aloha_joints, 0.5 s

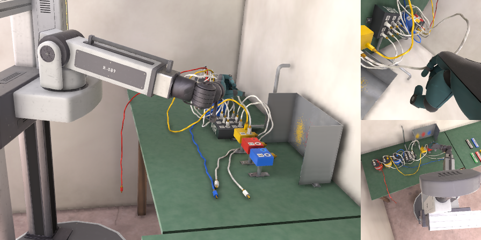R joints 11 80 34 87 -76 171, 667 96 1070, 87 48 -7, -49 87 -6, 8, tips 17 28 104, 18 67 105, 7 36 87, -9 32 78, -19 33 70. Torso joints 693. Base. Camera 610 -1323 1518, -10 92 -38, 99 13 5
[0.191, 1.397, 0.034, 1.522, -1.333, 2.981, 0.09, 0.017, 0.028, 0.104, 0.018, 0.067, 0.105, 0.007, 0.036, 0.087, -0.009, 0.032, 0.078, -0.019, 0.033, 0.070, 0.693, 0.000, 0.000, 0.000]

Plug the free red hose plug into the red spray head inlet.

[0.201, 1.432, 0.026, 1.514, -1.348, 2.973, 0.09, 0.017, 0.028, 0.104, 0.017, 0.067, 0.105, 0.006, 0.036, 0.086, -0.009, 0.031, 0.078, -0.018, 0.033, 0.072, 0.693, 0.000, 0.000, 0.000]
